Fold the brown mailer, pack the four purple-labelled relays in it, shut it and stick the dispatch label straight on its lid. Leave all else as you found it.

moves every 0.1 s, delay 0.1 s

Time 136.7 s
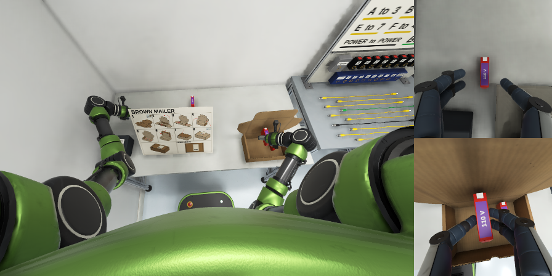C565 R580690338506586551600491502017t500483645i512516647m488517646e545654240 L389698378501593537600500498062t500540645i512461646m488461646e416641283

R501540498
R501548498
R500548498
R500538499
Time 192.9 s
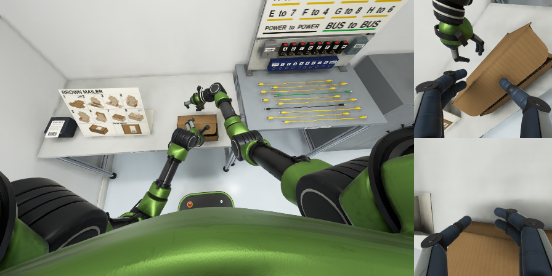C565 R477703394465591521594533512040t500471645i512528646m488528646e536636303 L484682350495558582560567457057t500538645i512464646m488463646e439655235

R501513487 L500499499
hold
hold
hold
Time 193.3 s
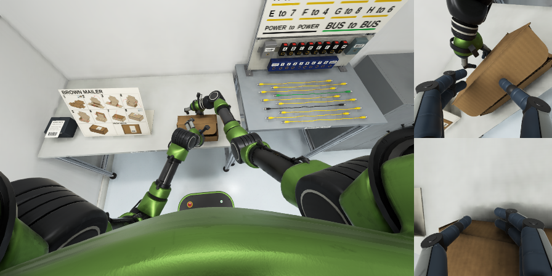C565 R476710390465591522594533512040t500471645i512528646m488528646e536638301 L484682350495557582560567457056t500537645i512464646m488463646e439655236

L499502503t500500501
L497504505499500500500
L495507509499501500500
L494510512498501500500
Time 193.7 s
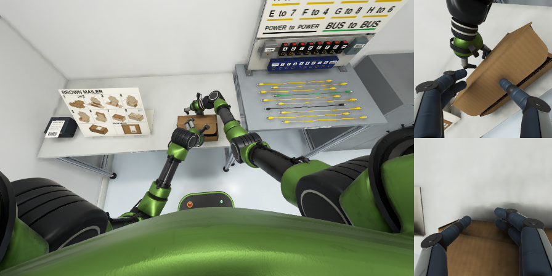C565 R476710390465591522594533512041t500471645i512528646m488528646e536637301 L484682350495558581560567456057t500538646i512464646m488463646e439655236

L493513513496501501500t500499500
Rm500500501 L494515512493501500500t500498500
L496517508491500500500
L498518505489500500500
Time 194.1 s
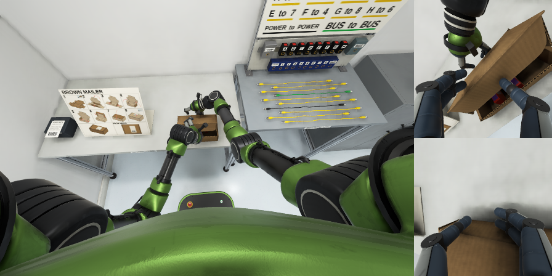C565 R476710390465591522594533512041t500471645i512528646m488529647e536637302 L482687355497563578560564451057t500538646i512464646m488463646e442655241

Rm500499500 L499519502487500500500
L499520499486500500500
L500519496486499499500m500502500
Rm500498499 L500517493486499499500m500503500
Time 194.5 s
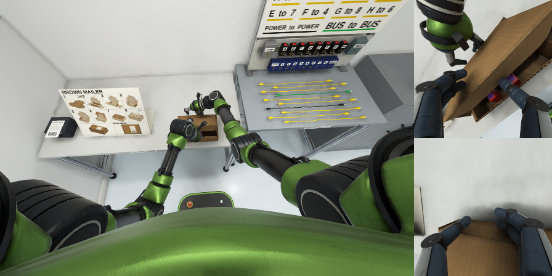C565 R476710390465591522594533512041t500471645i512528646m488529647e536637301 L481693355497572569559557443057t500537646i512464646m488462646e443655246

L501511488487499499500m500504501
L501507484487500499500t500497500i500501500m500502501
L501507482488500499500t500493499i500504500m500506500
L500509482490500499500t500494499
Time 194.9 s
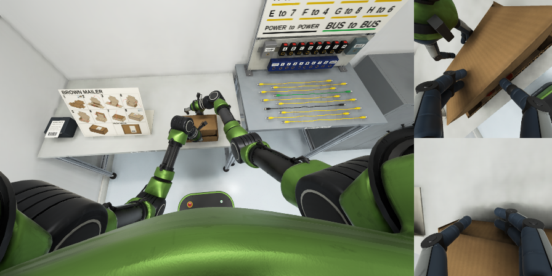C565 R476710390465591521594533512040t500471645i512528646m488527646e536638301 L482697352497582558560547436060t500538646i512464646m488458647e445654250

L500514485493499499500m500509499
Rm500501500 L500517489495499500500t500497499i500502499m500507499
L501520492496500500500t500504500i500497500m500504500
L501519494497500500500
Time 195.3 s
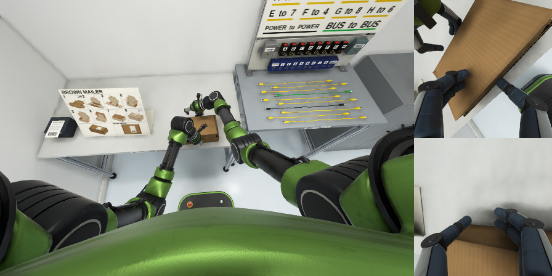C565 R476710390465591522594533512040t500471645i512528646m488527646e536638301 L482701347498587550560541432051t500532645i512468646m488462647e445654249

L501517496498500499500t500505501m500504500
L500513497m500505500
L500508498
Lm500507500
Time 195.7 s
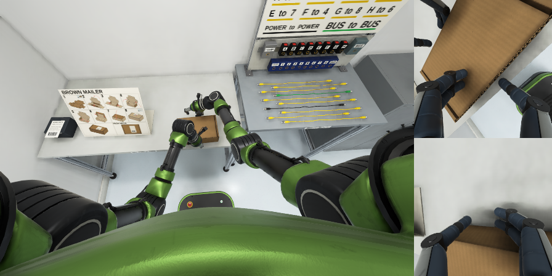C565 R476710390465591522594533512040t500471645i512528646m488528646e536638301 L482707345498588548560539431057t500537645i512465646m488460646e445654249

Lm500508500
Lm500510500
L499504499m500511500
Lm500511500
Lm500512500
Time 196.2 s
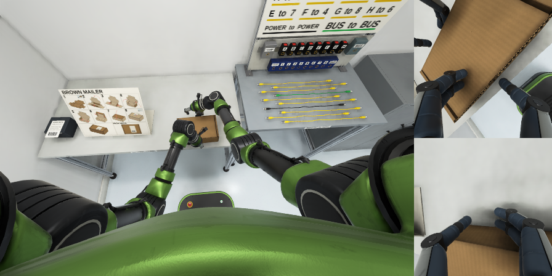C565 R476710390465591522594533512040t500471645i512528646m488528646e536638301 L482707346497587548560540431058t500537646i512464646m488459646e444655249

R500499499 Lm500513500
R500495503 L499497499t500492500i500508500m500511500
R499486509 L499485499t500488500i500512500m500513500
R503472508500500498500 L488473498500501500500t500488500m500512500
R513457498502501496500 L470462497504503502500t500494500i500505500m500512500
R527454481503502492500 L451462495507505505500t500497500i500503500m500505500
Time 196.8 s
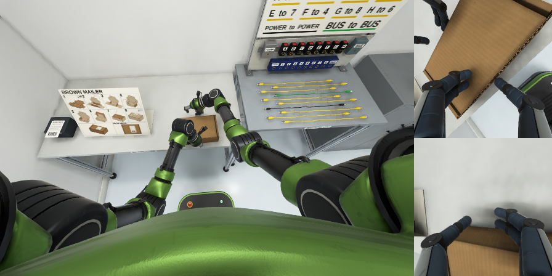C565 R476706392465591522594533512040t500471645i512528646m488528646e536637302 L481703345498588548560539430039t500528646i512474646m488470647e444654249

R541463465505503488500 L437469493509506507500t500501500m500505500
R550477454506504484500 L429479492511506508500t500495498i500504499m500502499
R556487449507504482500 L425487492511506509500t500499500i500501500m500502500
R558491448507505482500 L424493493512507509500t500495498i500503499m500503499
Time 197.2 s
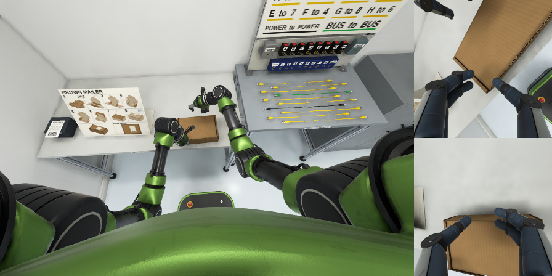C565 R488693383477593527597521511040t500471645i512528646m488528646e541646287 L462692344496583556553549431032t500525645i512477646m488476647e442655241

R558493448506505482500 L423497493512507509500t500501501i500499501m500501501
R554494452506504483500 L423500493512507509500
R545495459505503485500 L422502493512507510500
R532496471504502489500 L423504492511507510500
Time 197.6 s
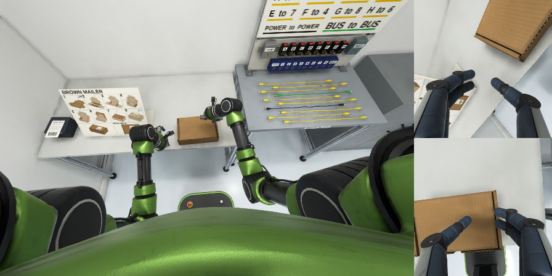C565 R507690367498594535600500506040t500471645i512528646m488528646e547653265 L436691342494574567542563435029t500523645i512477647m488477647e443655232

R518498484 L422504493512507510500
L422505493512506509500
L422505493512506510500
L422506493511506510500
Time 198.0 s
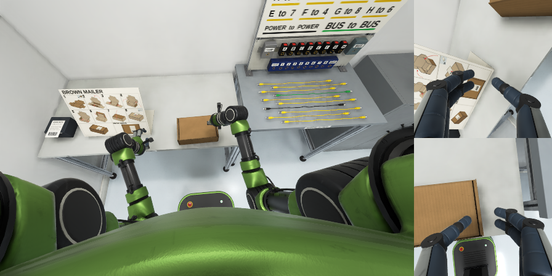C565 R515689360507592539599491504040t500471645i512528646m488528646e550655257 L410692341494563577530575441030t500524646i512477647m488477647e446654232

L422507492511507510500
L423510493511507509500
L423514493512507509500
L424517493512506509500
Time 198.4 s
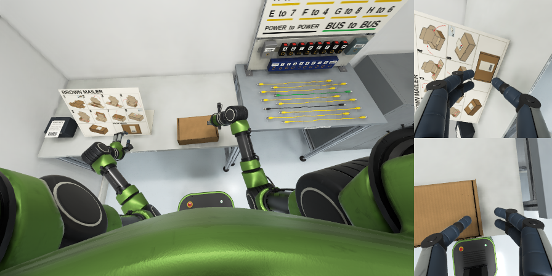C565 R515690359507592538599490504040t500471645i512528646m488528646e550655257 L381694339496550586516586451030t500524646i512477647m488477647e442655241

L424520493511506509500
L430521493510505508500
L442518494508504507500
L460513495506503505500
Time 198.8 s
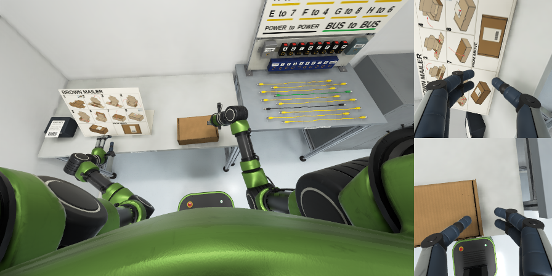C565 R516690359507592538599490504040t500471645i512528646m488528646e550655257 L359700338499539592505592461030t500524646i512477647m488477647e432654247

L478506497
hold
hold
hold
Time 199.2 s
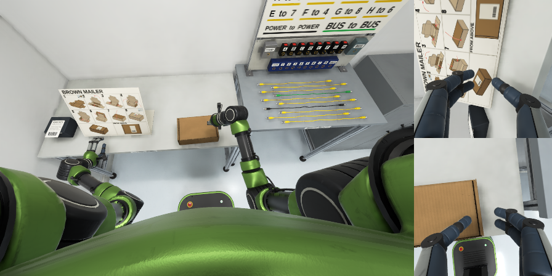C565 R516690359507592538599490504040t500471645i512528646m488528646e550655257 L349704337500534594501594466030t500524646i512477647m488477647e424653250

hold
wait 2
R501499499
R502499499 L502499500
hold
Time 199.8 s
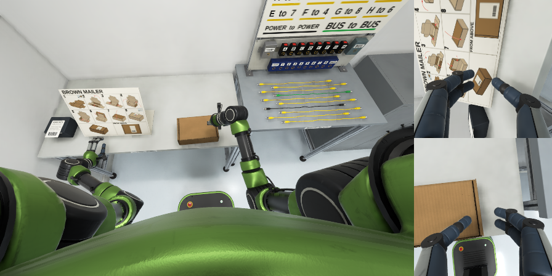C565 R516690359507592538599490504040t500471645i512528646m488528646e550655257 L349704337499534594501594466030t500524646i512477647m488477647e424653250

hold
L501499499
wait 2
B500502500
B500508500
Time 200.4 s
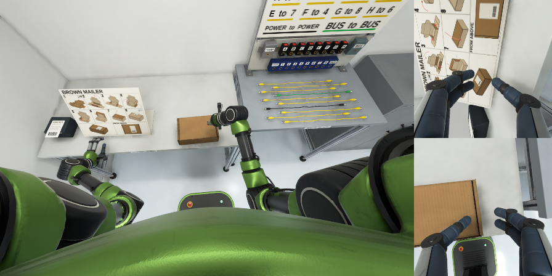C565 R516689359507592538599490504040t500471645i512528646m488528646e550655257 L349704337499534594501594466030t500524646i512477647m488477647e424653250

B500518499
B501528499
L497501499500500500500 B501537498
B501546498
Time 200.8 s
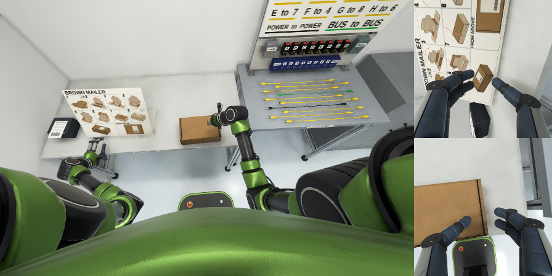C565 R515690359507592538599491504040t500471645i512528646m488528646e548655257 L348703337499534594500594466030t500524646i512477647m488477647e422653250

B501553498
B501558498
B501562497
B501564497
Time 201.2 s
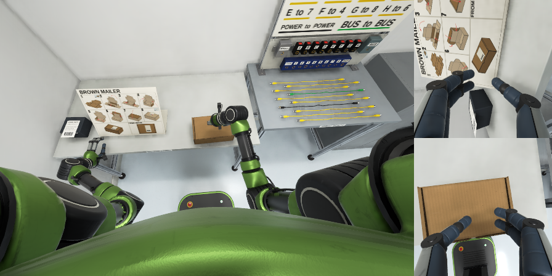C565 R516689359507592538599490504040t500471645i512528646m488528646e550655257 L349703337499534594500594466030t500524646i512477647m488477647e424653250

B501564497
B501563498
B502561498
B502556498
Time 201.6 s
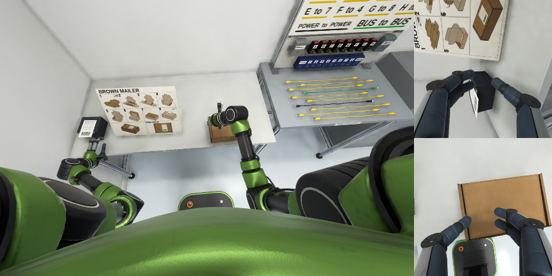C565 R516689359508592538599490504040t500471645i512528646m488528646e550655257 L349704337499534594500594466030t500524646i512477647m488477647e425653250

B501550497
B500542498
B500534499
B501524499
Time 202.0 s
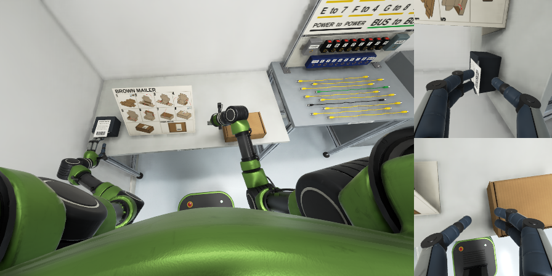C565 R517689359508592538599490504040t500471645i512528646m488528646e552655256 L350704337499534594500594466030t500524646i512477647m488477647e426653250

B501514499
hold
hold
hold
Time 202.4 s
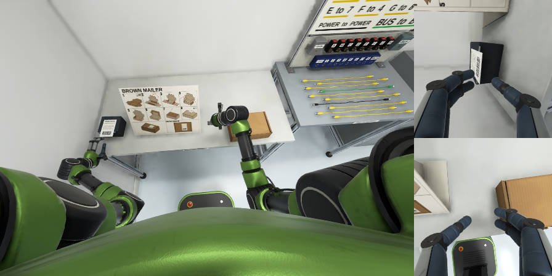C565 R517689359508592538599490504040t500471645i512528646m488528646e552655257 L350704337499534594500594466030t500524646i512477647m488477647e426653250

hold
hold
hold
hold
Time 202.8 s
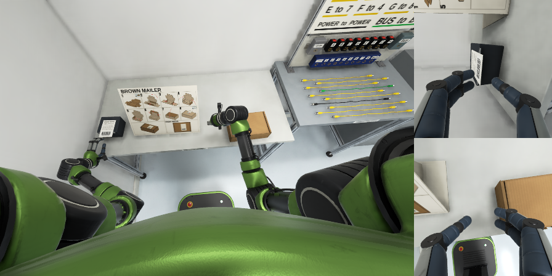C565 R516689359507592538599490504040t500471645i512528646m488528646e550655257 L349703337499534594500594466030t500524646i512477647m488477647e424653250

hold
hold
L501500504t500498499i500502499m500502499
L501501510t500493498i500505498m500506498
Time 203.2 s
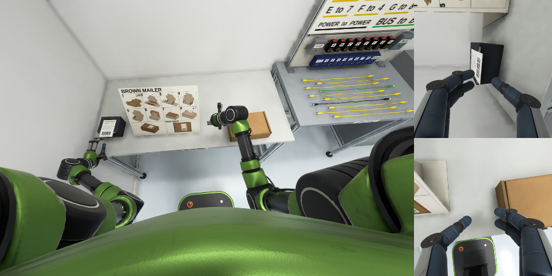C565 R516689359507592538599490504040t500471645i512528646m488528646e550655257 L349703337499534594500594466030t500524646i512477647m488477647e425653250

L501503519t500496500i500504500m500504500
L501504526t500495499i500504499m500505499
L501505530500499500500t500500501i500501501m500500501
L500504531
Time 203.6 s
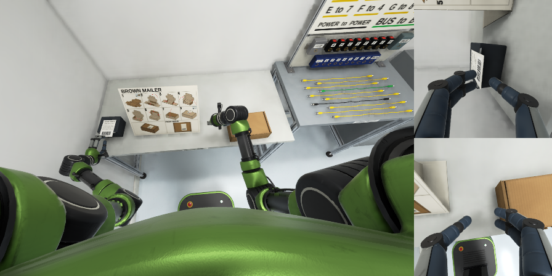C565 R516689359507592538599490504040t500471645i512528646m488528646e550655257 L349705342499534594500594466021t500519645i512481646m488482646e422652253

L501503526
L501501520t500501500
L501500511
hold
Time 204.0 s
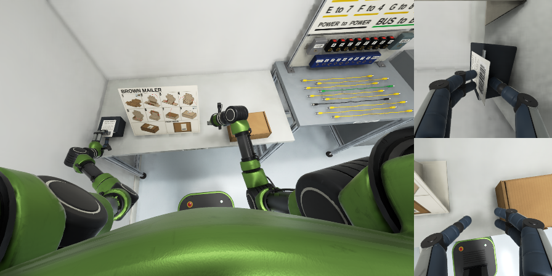C565 R516689359507592538599490504040t500471645i512528646m488528646e550655257 L349706352499534594501594466022t500520645i512481647m488481647e419651257

hold
L501499499
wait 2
Lt500496500i500505500m500506500
hold
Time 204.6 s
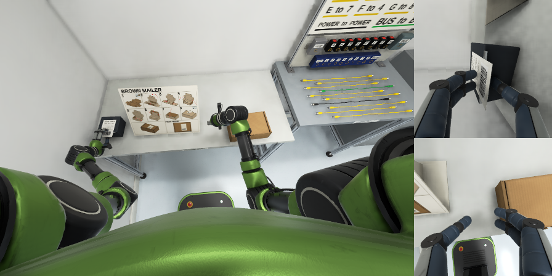C565 R516689359507592538599490504040t500471645i512528646m488528646e550655257 L349706353499534594501594466022t500520645i512481647m488481647e418650258

Lt500496501i500505500m500506500
Lt500496501i500505500m500506500
Lt500495500i500505500m500506500
Lt500493500i500505500m500503500
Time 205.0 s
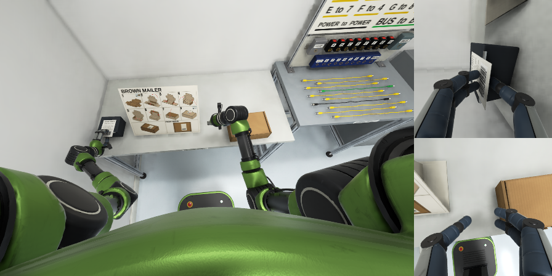C565 R516689359507592538599490504040t500471645i512528646m488528646e550655257 L349706353499534594501594466012t500517646i512487647m488488647e418650258

Lt500492499i500506500m500501499
Lt500492499i500501500
Lt500490498
Lt500494498i500504498m500503499
Lt500490496i500509497m500507498
Lt500486493i500513495m500511496
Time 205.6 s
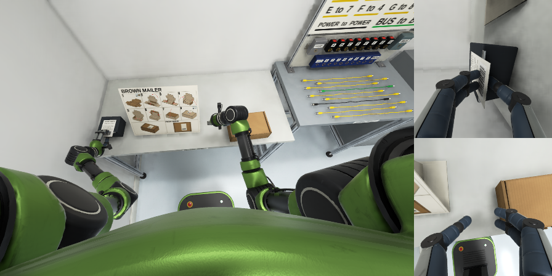C565 R516689359507592538599490504040t500471645i512528646m488528646e550655257 L349707353499535594501594465010t500514648i512487648m488487647e418650258

Lt500483492i500514494m500513495
hold
Lt500488495
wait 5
L501497502
L501492502
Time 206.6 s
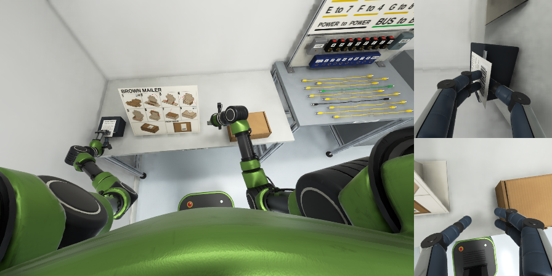C565 R516689360507592538599490504040t500471645i512528646m488528646e550655257 L349706353498535594501594465001t500509645i512490647m488490647e418650258

L500485503
L500476505
L500469506i500506498m500505498
L501465504t500485493i500503499m500502499
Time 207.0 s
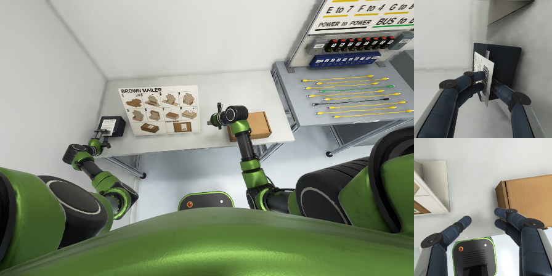C565 R516689359508592538599490504040t500471645i512528646m488528646e551655256 L350703353499535594501594465000t500512646i512496644m488496645e419651257

L501465500t500484492i500501500
L501466499t500488495i500504499m500503499
L502470496i500509496m500507497
L501471496t500493497i500511495m500510496
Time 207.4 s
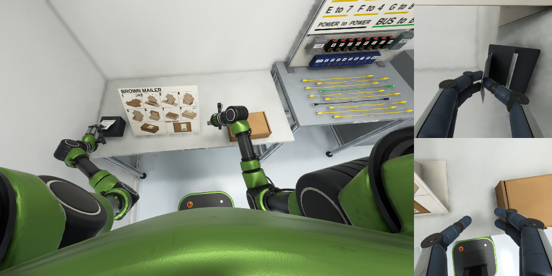C565 R516689359507592538599490504040t500471645i512528646m488528646e550655257 L349691354498534594500594466000t500506644i512494646m488493645e419651257

L501473497
L501477497
L501484498
L501491498
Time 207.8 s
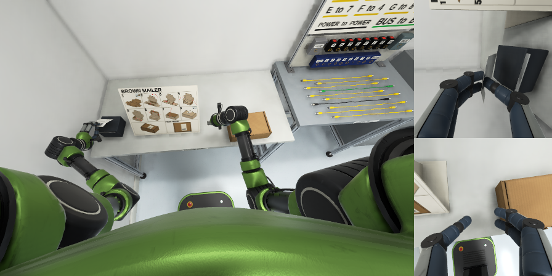C565 R516690359507592538599490504040t500471645i512528646m488528646e550655257 L349683353498535594501594465000t500507644i512495645m488494645e420651257

hold
hold
hold
R503498504495500501500t500504500i500496500m500497500 L513495495498500500500
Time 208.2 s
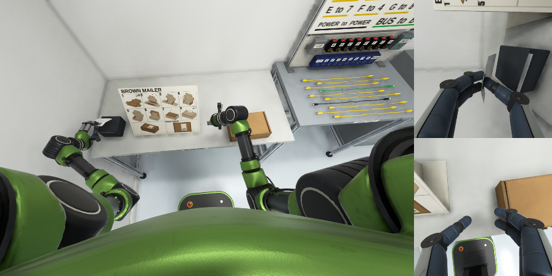C565 R516689359507592538599490504040t500471645i512528646m488528646e550655257 L349681353499534594501594466000t500507644i512495645m488494645e420651257

R505496509489500502500t500511500i500488500m500489500 L526490490495499500500
R508493517481499504500t500511500 L546485484491498500500
R511492521476499505500t500502500i500498500m500498500 L560481481488497501500
R511491521476499505500t500509497i500494498m500493498 L571481480488496501500
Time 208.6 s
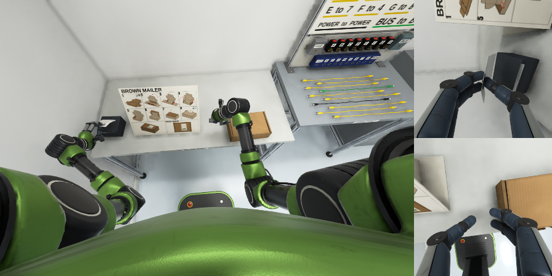C565 R517688363505597525600494506022t500480645i512518647m488519646e549654264 L359678350497541591501591459000t500507644i512495645m488494645e425653254

R510492517480499504500t500502500i500499500m500499500 L575482482489496501500
R506494509488500503500t500509497i500492498m500493498 L577485486491497501500
Rt500512496i500489497m500490497 L577487490493498501500
Rt500500501i500500501m500500501 L578489495
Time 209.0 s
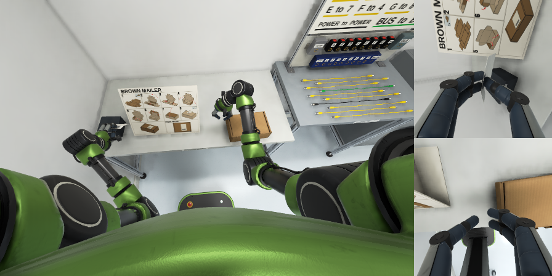C565 R520686367500600504600500507012t500486643i512515645m488515645e548649282 L383673344492552585502585448000t500507644i512495645m488494645e439655243

R500499500500500500500t500504499i500497499m500497499 L578490498t500493497i500510495m500510495
Rt500492504i500506503m500505503 L578491501501502500500
Ri500504501 L578492502502503500500
Rm500503502 L578493502504503499500
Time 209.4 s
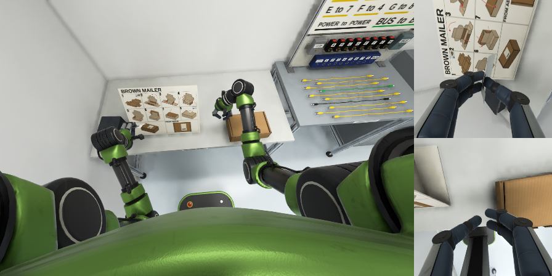C565 R520686368499600503600500507009t500487644i512513646m488514646e548649283 L409670343491554584501584446000t500508644i512495645m488494645e445655233

L578493500505503499500
Rt500499500 L578493497506502498500
L577494493506502498500
L577495488506502498500
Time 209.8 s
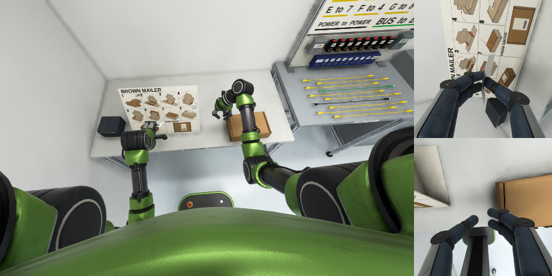C565 R520686368499600503600500507016t500483646i512516646m488516647e548648283 L435668343493550587501587450000t500508644i512496645m488495645e443653223

L577496484506502498500
L576497480507501498500
L576498477507500499500
L575499476507500499500
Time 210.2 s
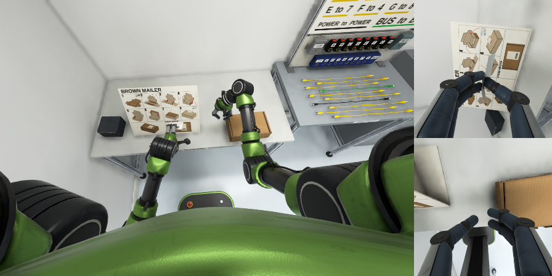C565 R520686368499600503600500507016t500483646i512516646m488516647e548648283 L461666338494543590502590457000t500508644i512496645m488495645e434652219

L574499477507500500500
L564499481507500500500
L551500486506500500500
L531500492
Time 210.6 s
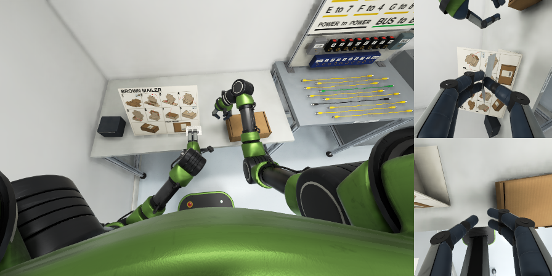C565 R520686368499600503600500507016t500483646i512516646m488516647e548648283 L484666331493536593502593464000t500508644i512496645m488495645e428653227

hold
R500499498 L504499498t500493498i500511495m500510495
hold
hold
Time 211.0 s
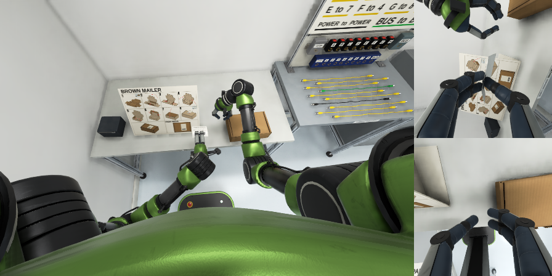C565 R520686368499600503600500507016t500483646i512516646m488516647e547649283 L490666329493534594503594466000t500508645i512496645m488495645e429653230

hold
hold
hold
L500500499
hold
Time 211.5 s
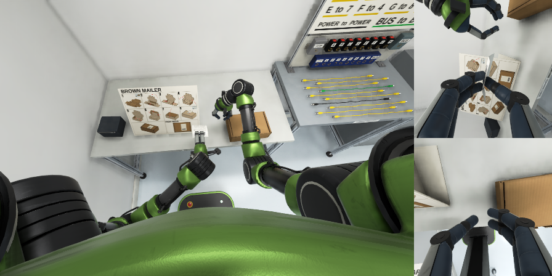C565 R520686368499600503600500507016t500483646i512516646m488516647e548649283 L490666329493534594503594466000t500508645i512497645m488495645e429653230

hold
B500498500
B501491501
L500500499 B502481502
L502500499 B502470502
B503460502
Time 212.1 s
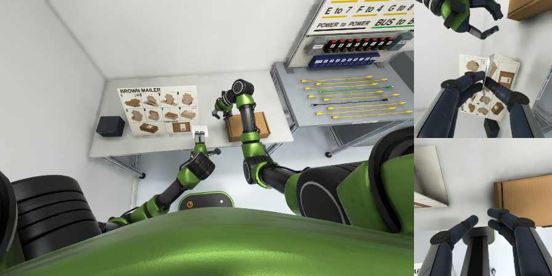C565 R521686368500600504600500507016t500483646i512516646m488516647e552649284 L491666330494534594503594466000t500508645i512497645m488495645e433653231

B504451503
B504444504
B504439504
B505435505
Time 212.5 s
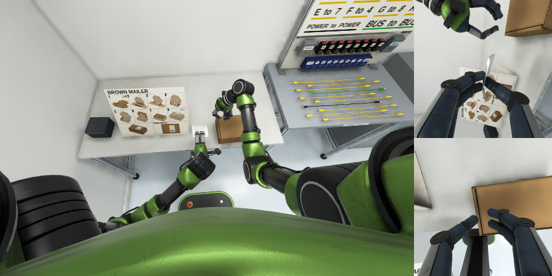C565 R520686368499600503600500507016t500483646i512516646m488516647e548649283 L490666329494534594503594466000t500508645i512497645m488495645e429653230

B506433505
B506432505
B505433504
B505436504
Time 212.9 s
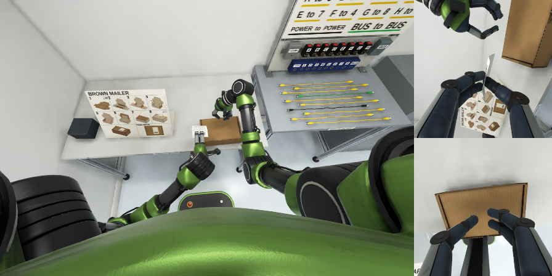C565 R520686368499600503600500507016t500483646i512516646m488516647e548649283 L490666329493534594503594466000t500508645i512497645m488495645e429653230

B505441504
B504446504
L497499499500500500500 B503453503
Li500510494m500511494 B503462503
